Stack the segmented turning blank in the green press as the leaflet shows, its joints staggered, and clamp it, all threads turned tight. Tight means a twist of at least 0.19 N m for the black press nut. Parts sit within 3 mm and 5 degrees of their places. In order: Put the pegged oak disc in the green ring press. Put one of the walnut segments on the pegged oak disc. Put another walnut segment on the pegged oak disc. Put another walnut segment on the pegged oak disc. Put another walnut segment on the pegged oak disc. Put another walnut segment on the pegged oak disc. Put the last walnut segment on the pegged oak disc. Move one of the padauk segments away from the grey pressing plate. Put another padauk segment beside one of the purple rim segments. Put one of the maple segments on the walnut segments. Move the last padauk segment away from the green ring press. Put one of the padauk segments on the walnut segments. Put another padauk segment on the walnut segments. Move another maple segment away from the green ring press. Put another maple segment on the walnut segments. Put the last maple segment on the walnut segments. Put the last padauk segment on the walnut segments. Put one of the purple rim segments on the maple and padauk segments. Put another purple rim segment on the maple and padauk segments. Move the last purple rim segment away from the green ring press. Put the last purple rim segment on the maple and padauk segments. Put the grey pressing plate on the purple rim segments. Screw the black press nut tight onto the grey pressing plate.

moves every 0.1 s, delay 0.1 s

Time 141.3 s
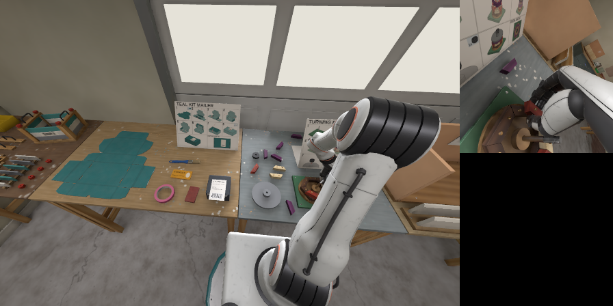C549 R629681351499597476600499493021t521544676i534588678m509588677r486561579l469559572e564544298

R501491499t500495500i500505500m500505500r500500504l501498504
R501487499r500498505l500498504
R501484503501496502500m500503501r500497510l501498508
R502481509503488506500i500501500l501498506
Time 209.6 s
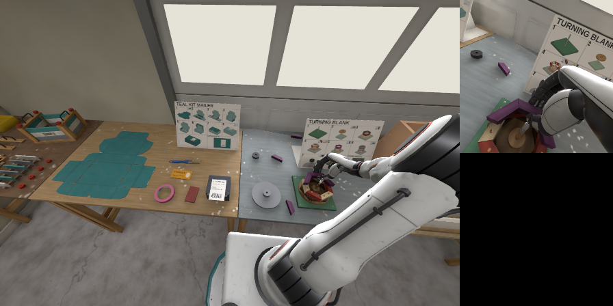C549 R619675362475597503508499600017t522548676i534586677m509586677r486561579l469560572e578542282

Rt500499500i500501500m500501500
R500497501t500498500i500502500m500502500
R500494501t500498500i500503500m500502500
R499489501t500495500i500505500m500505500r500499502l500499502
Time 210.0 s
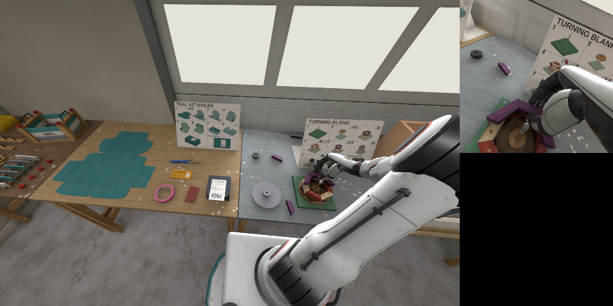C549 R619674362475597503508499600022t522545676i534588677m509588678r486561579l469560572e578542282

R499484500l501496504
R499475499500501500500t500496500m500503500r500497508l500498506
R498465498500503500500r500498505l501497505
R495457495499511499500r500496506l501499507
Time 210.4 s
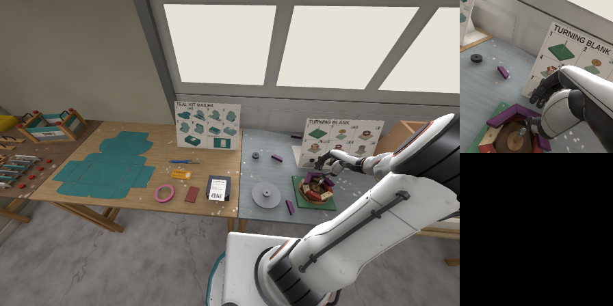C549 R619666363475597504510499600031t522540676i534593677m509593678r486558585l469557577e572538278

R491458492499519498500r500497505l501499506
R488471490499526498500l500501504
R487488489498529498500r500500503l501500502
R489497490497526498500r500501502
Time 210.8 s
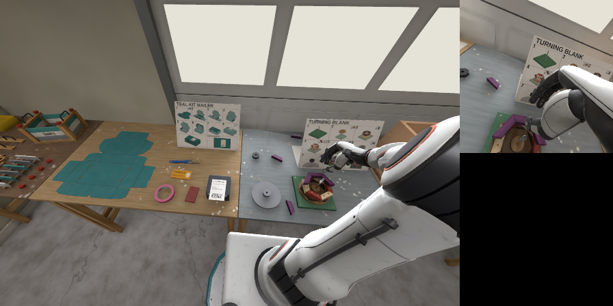C549 R616651360479597510540499592032t522539676i534593677m509593678r486555591l469556583e553531265

R491499493497521498500
R493500494498517498500r500501502
R495501495498513498500
R495501496498511499500r500501501
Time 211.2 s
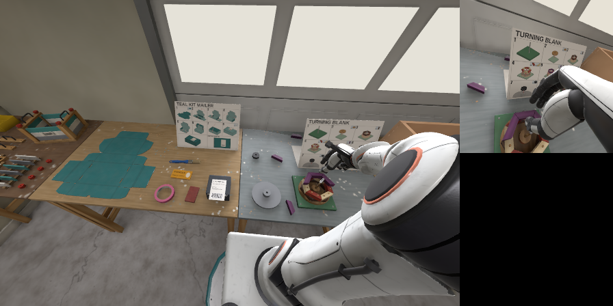C549 R613651357485598513566500575032t522539676i534593677m509593678r486556593l470555584e544530258

R496500497498509499500
R497500496498508499500
R497500496498508499500
R498500497499509499500
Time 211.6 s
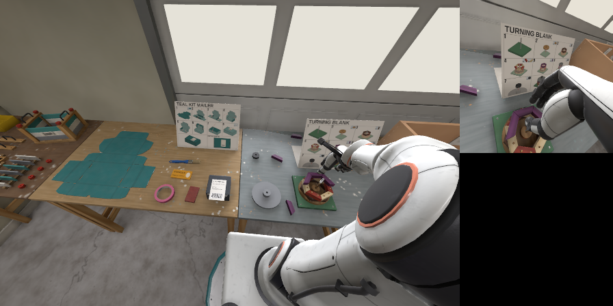C549 R611651355488598513576500565032t522539676i534593677m509593678r486557594l470555584e542530255

R498499498499509499500
R497500497499509499500
R496500496498510499500
R495499495498513500500
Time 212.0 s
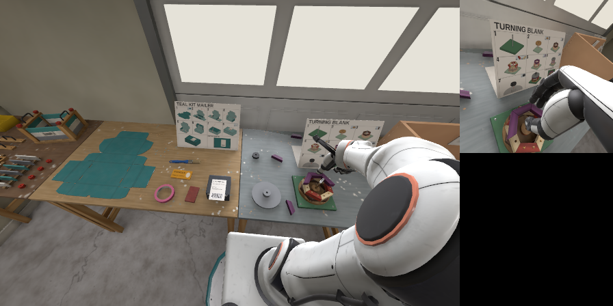C549 R610651354491599513584500554032t522539676i534593677m509593678r486557594l470555584e541530253

R495498495498516499500
R494499494498520499500
R491499493497527499500
R488498491496533500500
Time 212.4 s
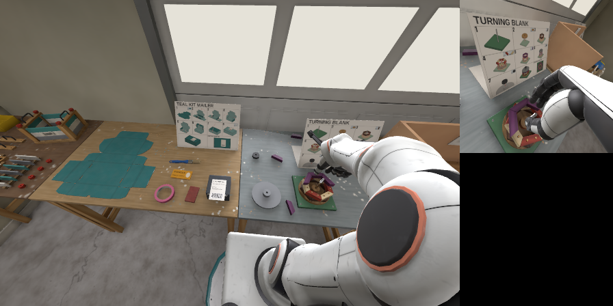C549 R607650352496599513596501529032t522539676i534593677m509593678r486557594l470555584e541530252

R487498490495536500500
R486499489494536502500
R486500490494536503500
R487502490495536503500
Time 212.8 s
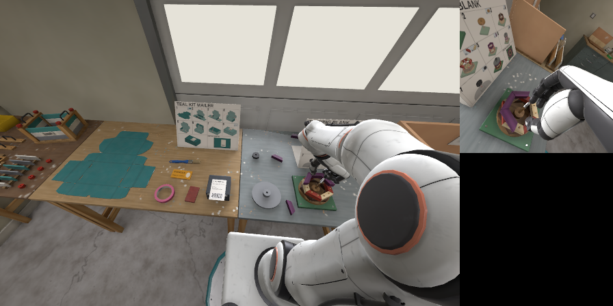C549 R603649347501600508597501477032t522539676i534593677m509593678r486557594l470555584e544530262

R487506490495536504500
R487509489495536505500
R487513489496536505500
R487517489497536505500
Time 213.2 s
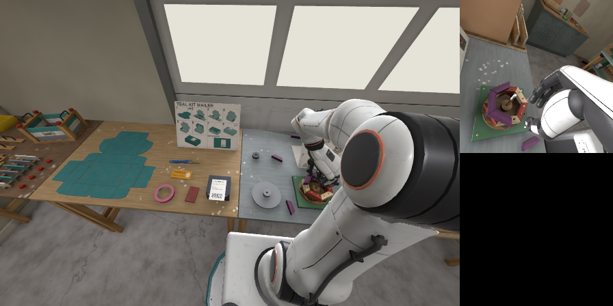C549 R598651343501600502571501430032t522539676i534593677m509593678r486557594l470555584e548533277

R487520489498536506500
R488520489498536506500
R488520488499536506500
R488519488500536506500
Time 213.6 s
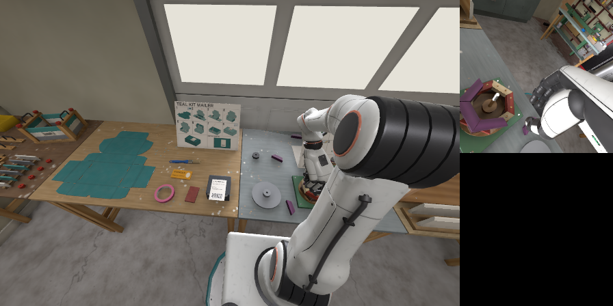C549 R592660338496600501524502403032t522539676i534593677m509593678r486557594l470555584e554537288

R488519488501536506500
R488519487501536506500
R488518487502535506500
R487518487503535506500
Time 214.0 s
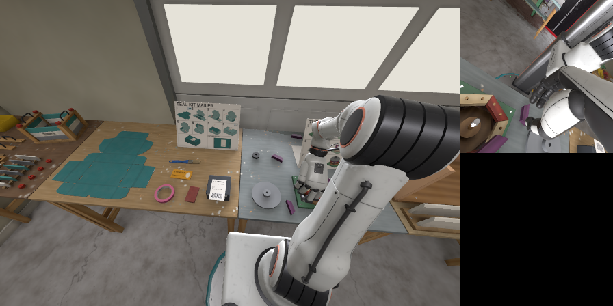C549 R587668333492600505471502404032t522539676i534593677m509593678r486557594l470555584e561539290

R487519487503536505500
R487519487504536504500
R487519487505536504500
R488518488505534504500
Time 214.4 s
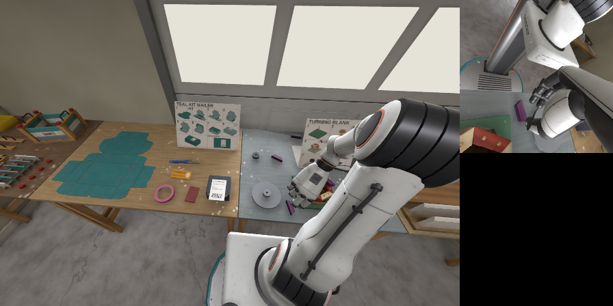C549 R582677328492599513426503433032t522539676i534593677m509593678r486557594l470555584e565538285

R491518491504527502500
R494516495503517501500
R497509498503508501500
R499501499502502501500
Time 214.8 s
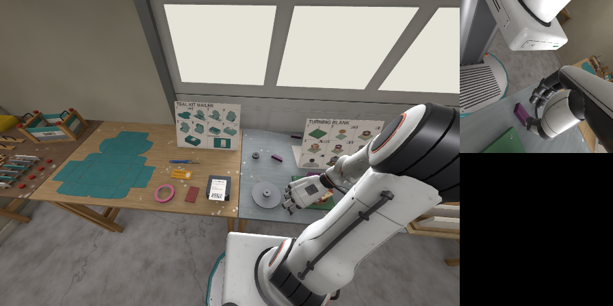C549 R578684325496598519407503463032t522539676i534593677m509593678r486557594l470555584e567538282

hold
hold
R501509502t500497500i500503500m500503500
R502517503501501500500
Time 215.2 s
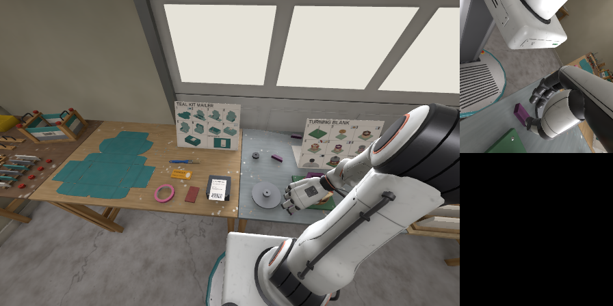C549 R578684325495598521407503463032t522539676i534593677m509593678r486557594l470555584e568538283

R501519502
R500517500
R500514500
R500509499
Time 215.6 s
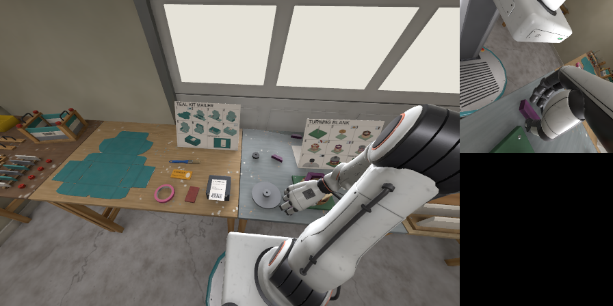C549 R579693325495598521407503464038t521537676i534596677m509596678r486557594l470555584e573542288

R500504499
hold
Ri500501501
hold
Rt500502500i500500501m500498500
Rt500508500i500495500m500492500
